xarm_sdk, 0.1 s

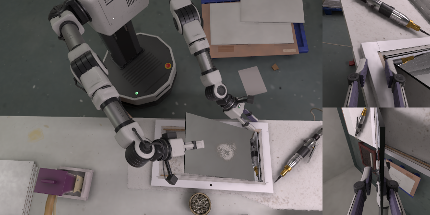R 810 -218 244, 36 69 -63, -47 -45 -76, 17. L 881 45 27, 83 20 -52, 38 -88 27, 32. Camera 897 -338 1055, -31 14 -94, 67 74 -11
right.set_servo_cartesian([810.1, -218.5, 243.8, -129.8, 9.2, -35.1])
right.set_gripper_position(147)
left.set_servo_cartesian([880.8, 45.1, 27.2, 152.9, -54.3, 46.0])
left.set_gripper_position(288)

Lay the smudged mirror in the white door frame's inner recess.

right.set_servo_cartesian([807.2, -223.7, 245.8, -132.2, 9.5, -35.5])
right.set_gripper_position(142)
left.set_servo_cartesian([880.6, 45.4, 19.9, 153.7, -54.0, 45.0])
left.set_gripper_position(242)
